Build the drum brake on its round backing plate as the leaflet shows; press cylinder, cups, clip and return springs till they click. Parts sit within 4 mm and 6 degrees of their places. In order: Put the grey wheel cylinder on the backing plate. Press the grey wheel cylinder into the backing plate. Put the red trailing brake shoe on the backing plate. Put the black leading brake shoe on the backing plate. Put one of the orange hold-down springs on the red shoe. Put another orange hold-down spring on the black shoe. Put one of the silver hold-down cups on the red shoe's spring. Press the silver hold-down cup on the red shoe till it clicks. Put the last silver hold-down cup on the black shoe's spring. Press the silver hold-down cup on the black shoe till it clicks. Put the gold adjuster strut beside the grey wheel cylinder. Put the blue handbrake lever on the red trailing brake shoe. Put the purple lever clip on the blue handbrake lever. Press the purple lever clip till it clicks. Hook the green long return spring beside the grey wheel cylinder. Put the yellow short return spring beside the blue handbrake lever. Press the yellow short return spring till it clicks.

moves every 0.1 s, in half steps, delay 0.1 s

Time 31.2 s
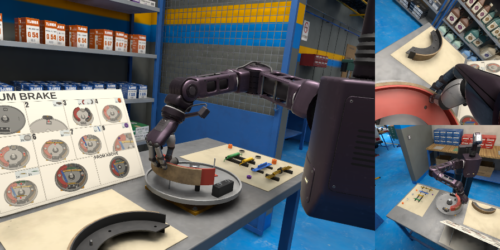C512 R491567430514598513429519432002t512530604i521544606m505545605r492535547l482535543e555510478

R502512496
R501518498
R501522498
R502520496
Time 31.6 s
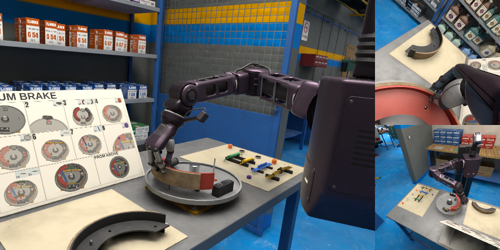C512 R491570430514598513429519433002t512530604i521544606m505545605r492535547l482535543e554511478

R502510496
hold
hold
hold
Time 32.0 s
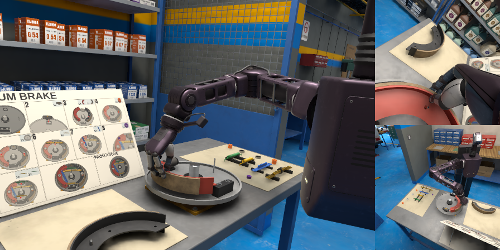C512 R491573430514598513429519433002t512530604i521544606m505545605r492535547l482535543e554512478

hold
R502498496
R502502496
R502510496
R501516498
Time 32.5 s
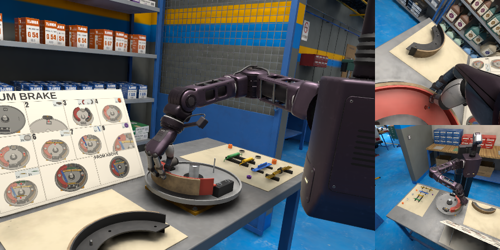C512 R491574430514598513429519433002t512530604i521544606m505545605r492535547l482535543e553512478

R501510498t508540474i492477487r500501500
R503502499
hold
hold
